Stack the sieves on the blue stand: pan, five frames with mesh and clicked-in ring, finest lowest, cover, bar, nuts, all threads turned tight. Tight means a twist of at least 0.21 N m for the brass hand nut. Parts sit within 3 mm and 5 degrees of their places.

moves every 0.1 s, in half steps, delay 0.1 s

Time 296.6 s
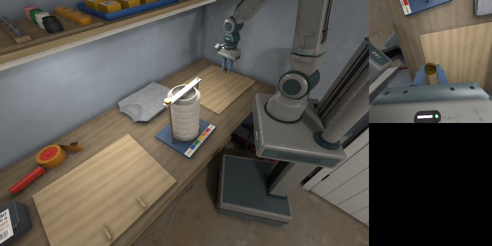C546 R554621465500600500434500575027e596504416

R435424444
R433428444
R431432442500496498500
R430436440500492498500
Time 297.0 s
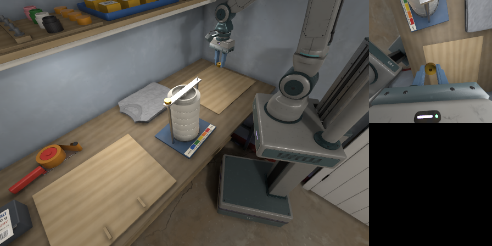C546 R541606453500600500434501575027e600502407

R424444435500484500500
R423456433498476502500
R423474433498476500500
R426490435500482500500
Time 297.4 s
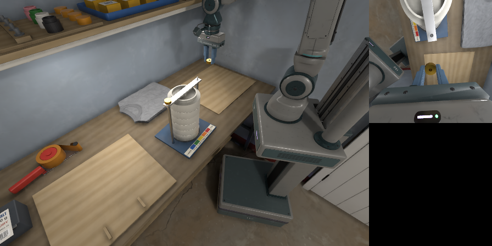C546 R525595440501600500425501566027e599502405

R437510445500490500500
R451524457
R471530474
R486528488
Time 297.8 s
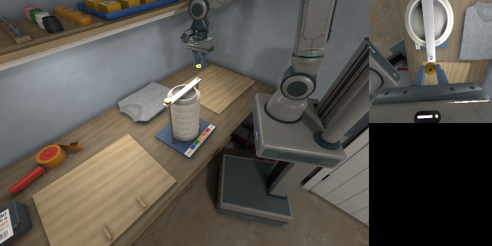C546 R513598430501600500421501561027e591504406

hold
R500506500
hold
hold
hold
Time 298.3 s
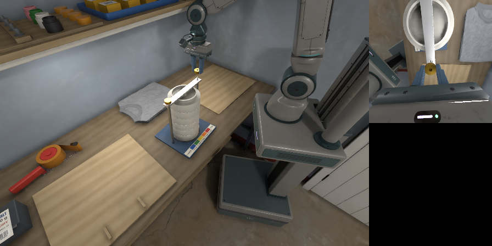C546 R512601429501600500421501561027e588505407

R502502500
R502506502
R500510502
R500512502
R500512502
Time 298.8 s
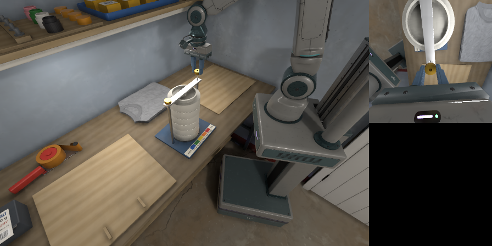C546 R512602429501600500421501561027e588505408

R502512502
R502512502
R500512500
R500510500
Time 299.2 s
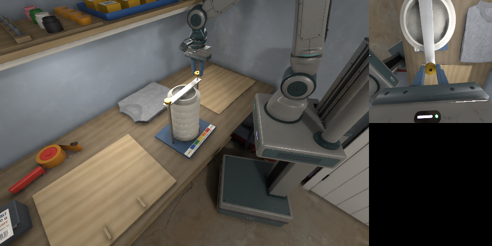C546 R513605429501600500421501561027e587505408

R500510500
R500512500
R500514500
R502514502
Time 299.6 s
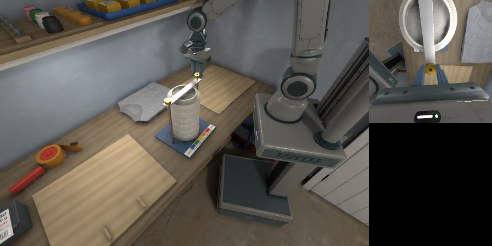C546 R512607429501600500421501561027e586505409

R502508502
R502504502
hold
hold
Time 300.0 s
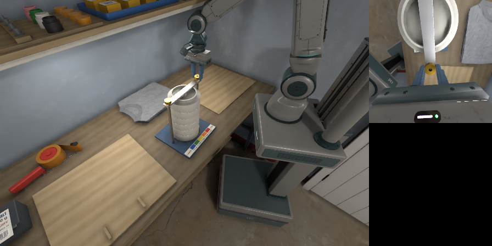C546 R512609429501600499421501561027e585506409

R502500502502544500500
R500500502502588498500
R500500502502614498500
R500500502500616498500
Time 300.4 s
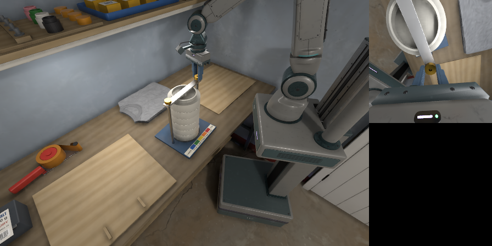C546 R512609429501600499449501586027e585506408

R499500504500618498500
R499500504502616498500
R499500504500616498500
R499500504500616498500
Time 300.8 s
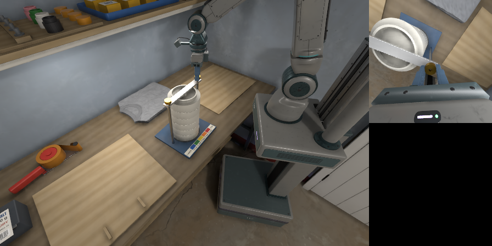C546 R512609429500600499526501597027e585505407

R499500504502618498500
R499500504502618498500
R499500504502618498500
R499500504502616498500
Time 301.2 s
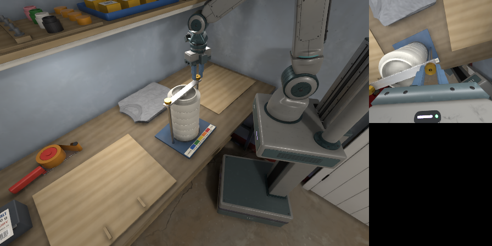C546 R512609429499600499588501548027e585505405

R499500504502616498500
R501500506502616498500
R501500506502618498500
R501500506502618498500
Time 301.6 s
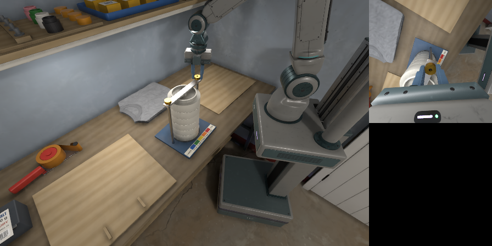C546 R512609429498600499595501470027e585505404

R501500506500616498500
R501500504500616498500
R501500504501618496500
R501500504501610496500
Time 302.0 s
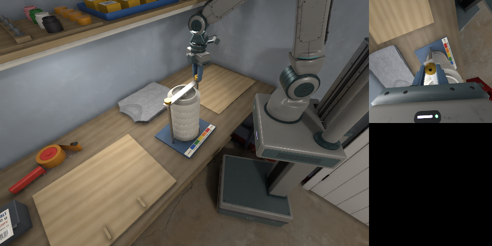C546 R512609429498600500545501411027e584505402

R501500504500572498500
R501500504500530498500
hold
hold
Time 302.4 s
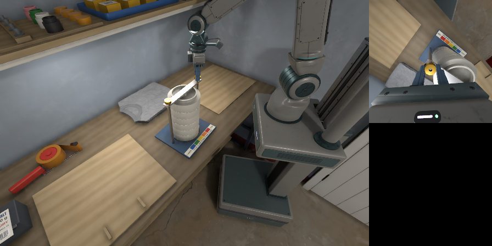C546 R512609429499600500504501400027e583505401

R500500502500500500500
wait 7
R500500500500500500511
hold
R500500500
R500500500500474500500
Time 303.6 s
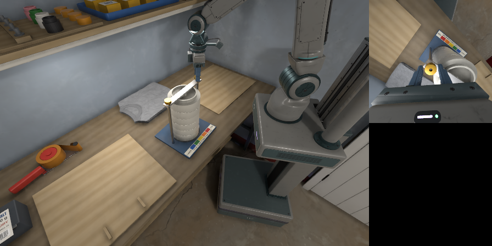C546 R512609429499600500504500400038e583505401

R502500502500432500500
R501500504500400500500
R502500502500390500500
R500500500500388500500
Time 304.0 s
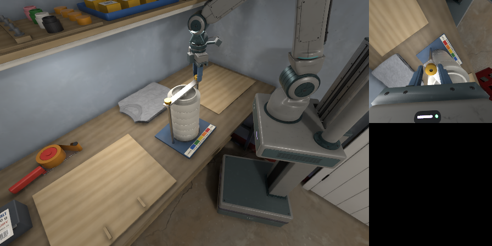C546 R512609429499600501542501409038e584505402

R500500498500388500500
R500500500498388502500
R500500500498388502500
R500500500500386500500
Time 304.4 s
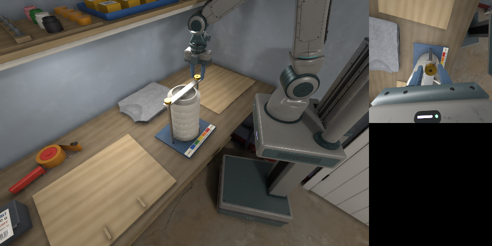C546 R512609429499600500594501466038e584505403

R500500500500386500500
R500500500500388500500
R500500500498388500500
R500500500498388500500
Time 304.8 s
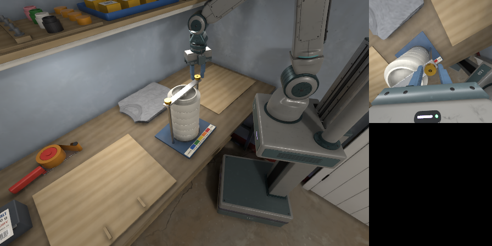C546 R512609429499600500590501543038e584505405

R500500500498388500500
R500502500500388502500
R502502500500388502500
R502500500500388500500
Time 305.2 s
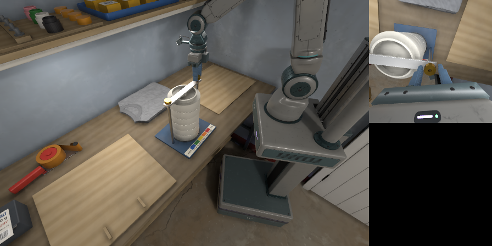C546 R512609429500600499534501594038e585506406

R500500500500388500500
R500500500498388500500
R500500500498388500500
R500500500500388500500
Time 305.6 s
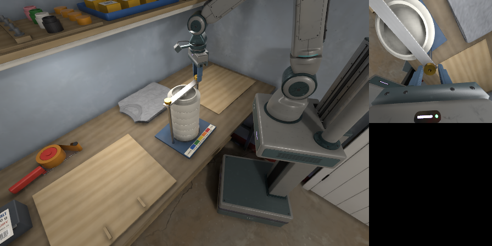C546 R512609429501600499458501591038e585506408

R500500500500388502500
R500500500500388502500
R500500502498388502500
R500500500498388500500
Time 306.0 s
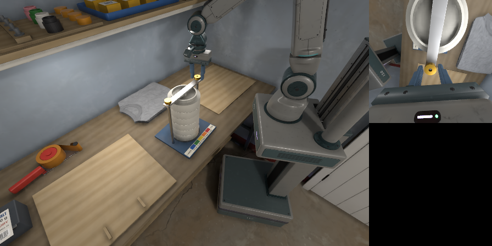C546 R512609429501600500406501534038e585506409

R500500500500388500500
R500500500500386502500
R502500500500388502500
R502500500500416500500
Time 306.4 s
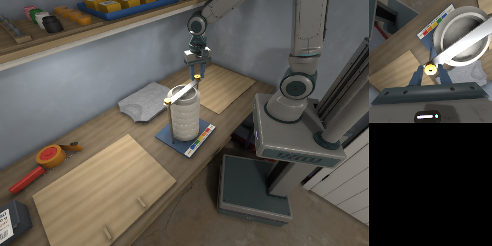C546 R512609429501600501410501457038e586506411

R500500500500458500500
R498500500500488500500
R500500500500498500462
R500500500
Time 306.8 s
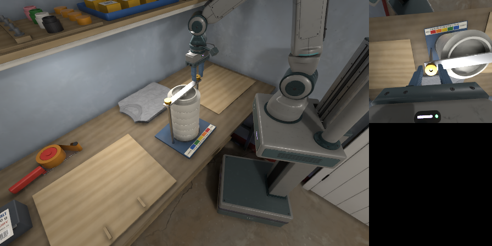C546 R512609429500600501432501426038e586506411

hold
hold
R502500502500502500500
R502500502500528500500
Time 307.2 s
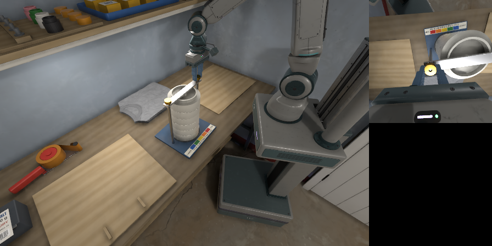C546 R512609429500600501433501426027e586506411

R502500502500570498500
R502500502500602498500
R502500502500612498500
R502500502502614498500
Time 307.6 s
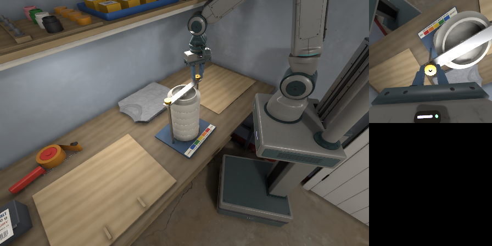C546 R512610429500600500405500467027e586506411

R502500502502614498500
R502500502500614498500
R502500502500612498500
R502500502500612498500
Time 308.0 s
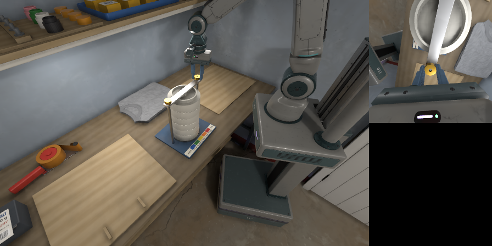C546 R512610429500600500410500544027e585506409

R502500502501612496500
R500500502501612496500
R500500502501612496500
R500500502500612498500
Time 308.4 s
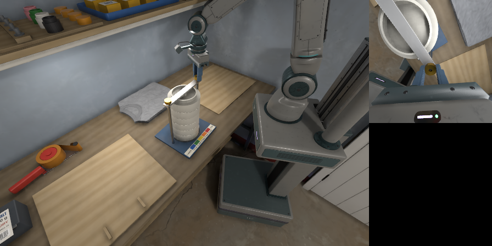C546 R512610429500600499468500595027e585506407

R500500502500612498500
R500500502500614498500
R500500502500614498500
R500500502500612498500
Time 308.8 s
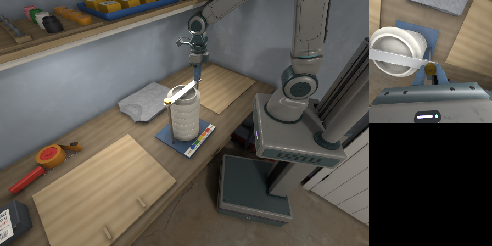C546 R512610429499600499545501590027e585505406

R499500504500612498500
R499500504500612498500
R499500504500612498500
R499500504500612498500
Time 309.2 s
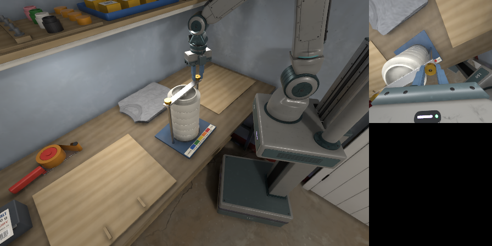C546 R512610429499600499595501532027e584505404

R499500504502612498500
R501500504502614498500
R501500504500614498500
R501500504500612498500
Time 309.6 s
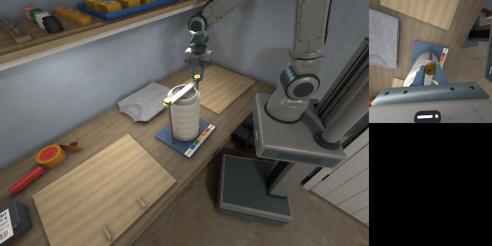C546 R512610429498600500590501456027e584505403

R501500504500612498500
R501500504501612496500
R501500504501612496500
R501500504500586498500
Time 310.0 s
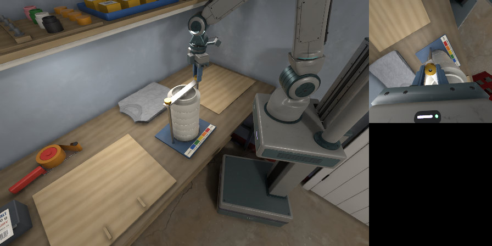C546 R512610429499600501532501405027e583505401

R501500504500544498500
hold
hold
R500500502500500500500
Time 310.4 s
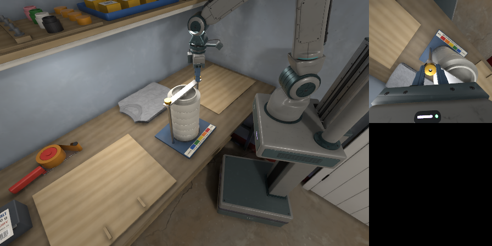C546 R512610429499600501503501400027e583506400

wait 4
R500500500500500500500
hold
hold
hold
R500500502500500500511
hold
R500500500
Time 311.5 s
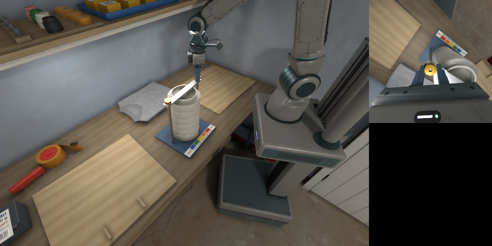C546 R512610429499600501503501400038e583506400

hold
R500500500500486500500
R502500502500446500500
R502500502500408500500
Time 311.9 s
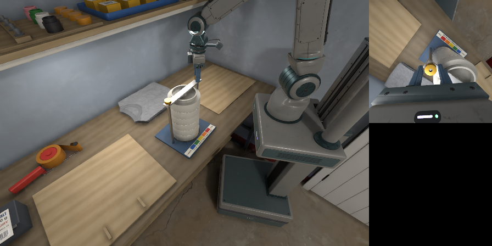C546 R512610429499600501510501400038e583506400

R502500500500390500500
R500500500500388500500
R500500500500388500500
R500498500498388500500
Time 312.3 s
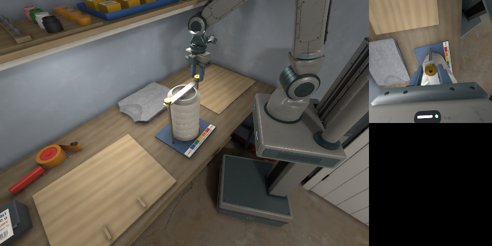C546 R512610429499600501575501434038e583506402

R500498500498388500500
R500500500498388502500
R500500500500386502500
R500500500500386500500
